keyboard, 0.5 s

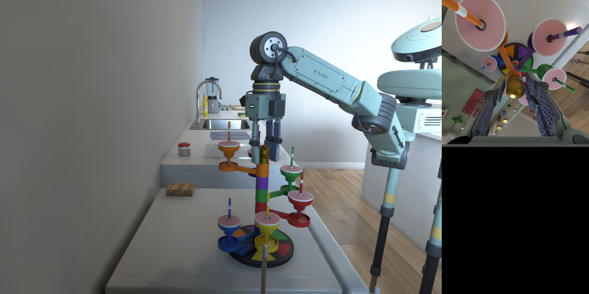R 106 185 649, 0 100 0, 82 0 57, 39. Base. Camera 1292, 0 25 97, 100 0 0

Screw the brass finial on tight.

> q2 x39
